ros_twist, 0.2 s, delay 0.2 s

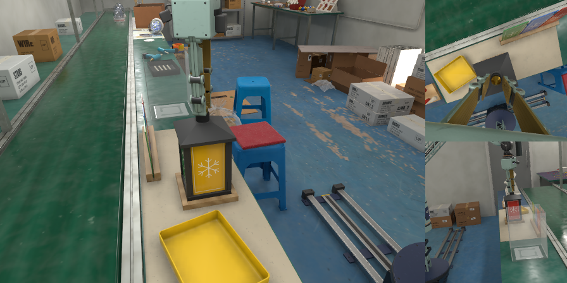R 930 -250 275, 0 0 -100, -46 -89 0, 39. Base. Camera 1064 428 551, -20 -85 -49, -97 24 -2

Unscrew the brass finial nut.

twist: {linear: {x: 0.000, y: 0.000, z: 0.000}, angular: {x: 0.00, y: 0.00, z: -1.48}}
gripper: {position: 0.039}
cmd_vel: {linear: {x: 0.000, y: 0.000}, angular: {z: 0.00}}
